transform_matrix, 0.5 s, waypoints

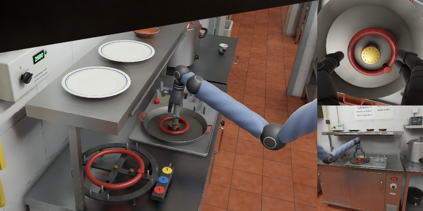R 742 -764 76, 6 -2 -100, -3 -100 2, 130, tips 0 -77 177, 15 76 178, -15 75 178. Base. Camera 959 775 1070, -7 -86 -51, -100 5 5
matrix: 0.997 -0.029 0.065 0.742 -0.027 -0.999 -0.025 -0.764 0.065 0.023 -0.998 0.076; gripper: 0.130; thumb: 0.000 -0.077 0.177; index: 0.015 0.076 0.178; middle: -0.015 0.075 0.178
base: 0.000 0.000 0.000

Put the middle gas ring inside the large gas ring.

matrix: 1.000 -0.005 0.007 0.734 -0.005 -1.000 0.001 -0.773 0.007 -0.001 -1.000 0.062; gripper: 0.129; thumb: 0.000 -0.077 0.176; index: 0.015 0.075 0.178; middle: -0.015 0.076 0.178
